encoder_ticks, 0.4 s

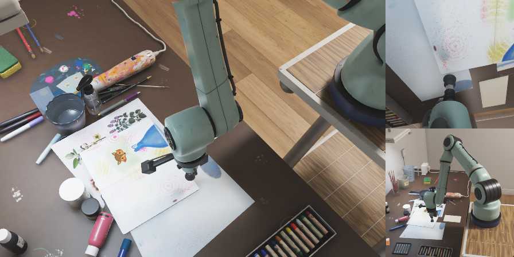R joints 55 63 32 135 -116 31 84, 630 -209 44, 0 0 -100, -7 -100 0, 40. Camera 850 110 843, -32 -44 -84, -80 60 -1
2675,2769,2406,3588,731,2404,3002,40

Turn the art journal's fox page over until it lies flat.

2667,2799,2403,3567,718,2413,3014,0
